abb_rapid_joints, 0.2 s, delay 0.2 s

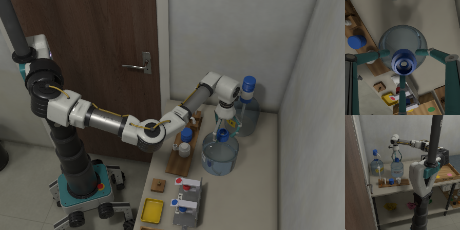R joints 73 36 -72 73 73 -94 119, 692 -302 225, 0 -3 -100, 8 -100 3, 70, tips 0 -41 199, 36 21 199, -36 21 199. Torso joints 464. Base. Camera 191 -1153 1531, 19 61 -77, 95 -31 -1
MoveAbsJ [73.3,36.4,-72.3,72.8,73.0,-93.7,119.4], vmax, fine, tool0;
g_MoveTo 70.3;
Set_thumb [0.0,-40.7,199.0];
Set_index [36.0,21.1,199.5];
Set_middle [-36.5,21.2,199.5];
Set_torso [463.8];
Set_base [0.0,0.0,0.0];

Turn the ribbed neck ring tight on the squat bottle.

MoveAbsJ [74.8,38.3,-75.4,75.4,75.0,-91.3,64.6], vmax, fine, tool0;
g_MoveTo 69.6;
Set_thumb [0.0,-41.0,199.0];
Set_index [35.8,20.7,199.5];
Set_middle [-36.2,21.0,199.4];
Set_base [0.1,-0.1,0.0];
